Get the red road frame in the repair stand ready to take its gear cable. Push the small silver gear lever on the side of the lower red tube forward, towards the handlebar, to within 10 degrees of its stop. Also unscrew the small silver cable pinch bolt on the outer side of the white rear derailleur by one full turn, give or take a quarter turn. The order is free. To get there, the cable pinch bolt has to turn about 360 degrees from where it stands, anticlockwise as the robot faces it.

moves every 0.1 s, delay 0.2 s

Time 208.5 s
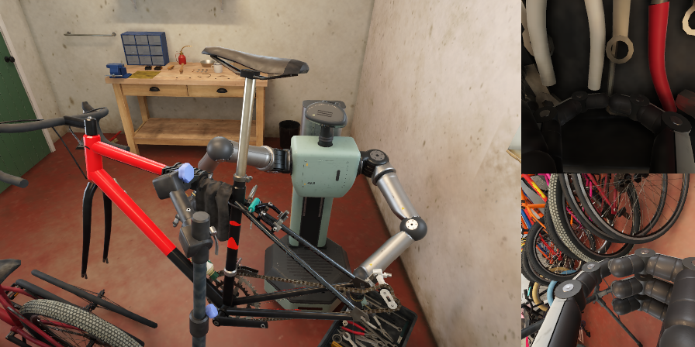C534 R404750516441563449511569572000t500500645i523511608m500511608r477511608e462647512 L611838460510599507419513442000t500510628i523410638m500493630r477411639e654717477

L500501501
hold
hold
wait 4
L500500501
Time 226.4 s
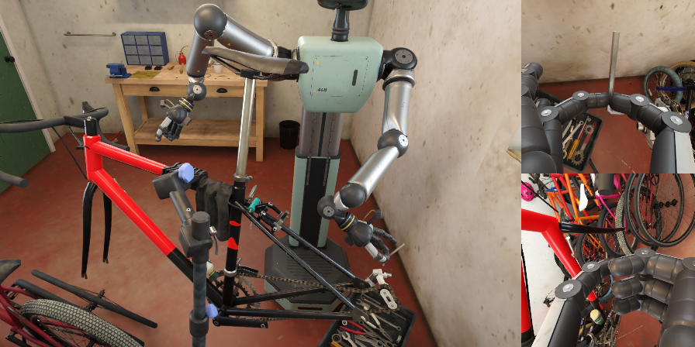C534 R404638516441563449511569572000t500500645i523511608m500511608r477511608e462535512 L601686412577549459467476409000t500510629i523423645m500494631r477422645e616628488

L501499501
L499501501500500499500
L495503501499500499500
L494505500499500499500
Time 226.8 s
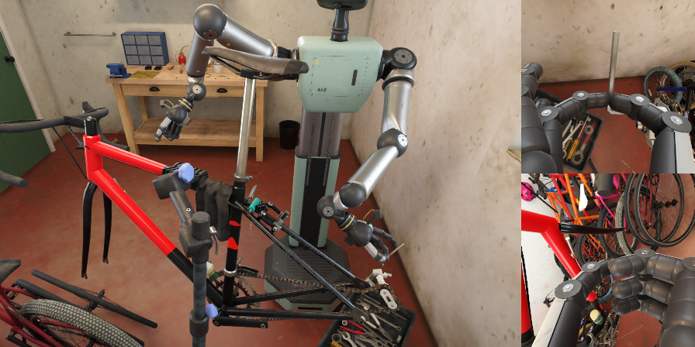C534 R404638516441563449511569572000t500500645i523511608m500511608r477511608e462535512 L600686412577549459467476409000t500510629i523423645m500494631r477422645e616628488

L494505499
L496504498
L497502498
L500501500
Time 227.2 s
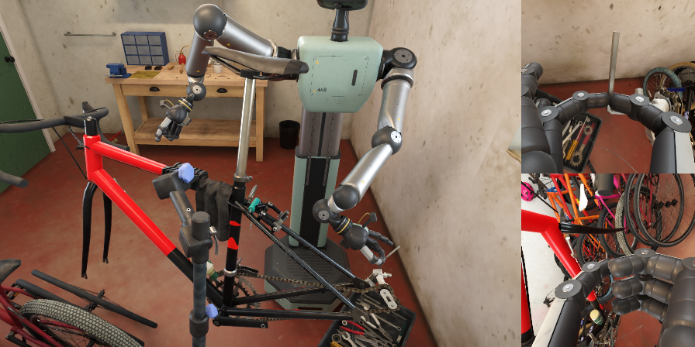C534 R404638516441563449511569572000t500500645i523511608m500511608r477511608e462535512 L597689411578547459466476409000t500510629i523423645m500494631r477422645e610625488

hold
hold
hold
hold
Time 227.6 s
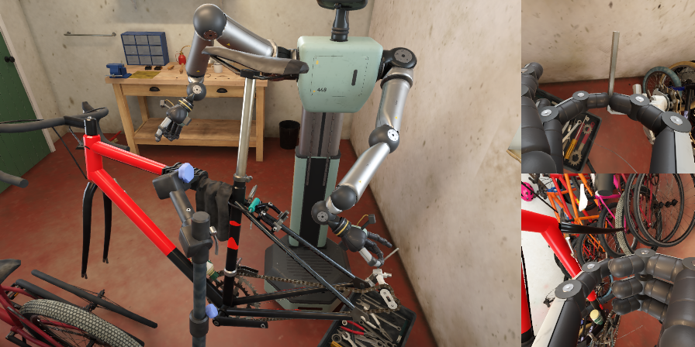C534 R404638516441563449511569572000t500500645i523511608m500511608r477511608e462535512 L597689411578547459466476409000t500510629i523423645m500494631r477422645e608624488

hold
hold
L502498502
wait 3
L501499502
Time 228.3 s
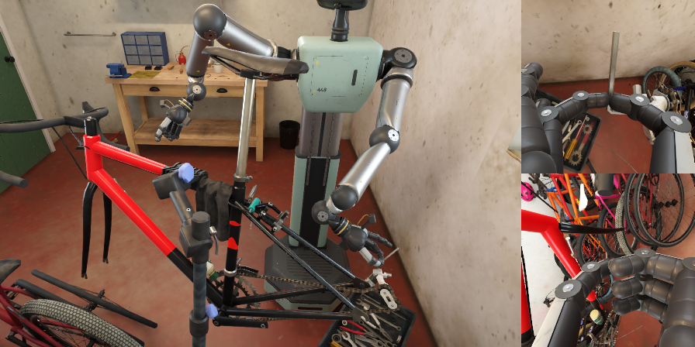C534 R404638516441563449511569572000t500500645i523511608m500511608r477511608e462535512 L597689411578547459466476409000t500510629i523423645m500494631r477422645e608624488

hold
L501499501
hold
L501499501
L501499501
L501498500
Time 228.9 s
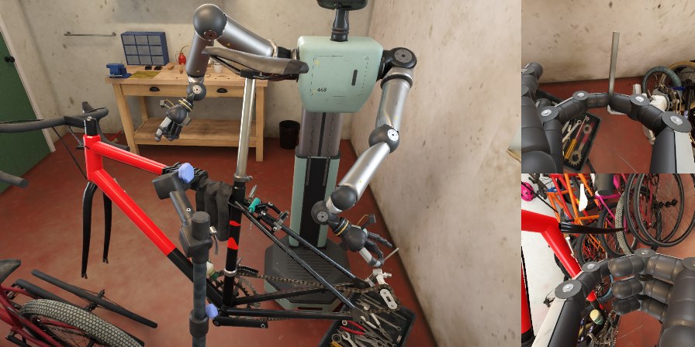C534 R404638516441563449511569572000t500500645i523511608m500511608r477511608e462535512 L597689410578547459466476409000t500510629i523423645m500494631r477422645e608624488

L501498500
Lt500493495m500508495
L501498501
L501498501
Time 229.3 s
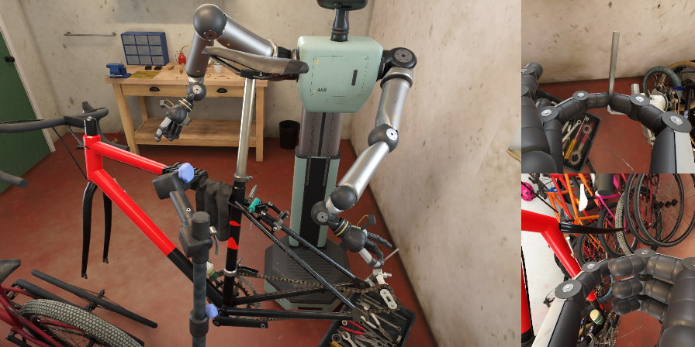C534 R404638516441563449511569572000t500500645i523511608m500511608r477511608e462535512 L596689410578547459466476409000t500510629i523423645m500494631r477422645e607623488

L501498501
hold
L501498500
L502499502
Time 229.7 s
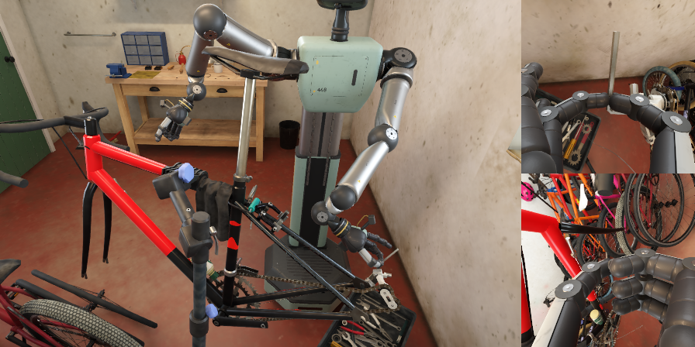C534 R404638516441563449511569572000t500500645i523511608m500511608r477511608e462535512 L596689410578547459466476409000t500510629i523423645m500494631r477422645e606623488

hold
hold
hold
hold
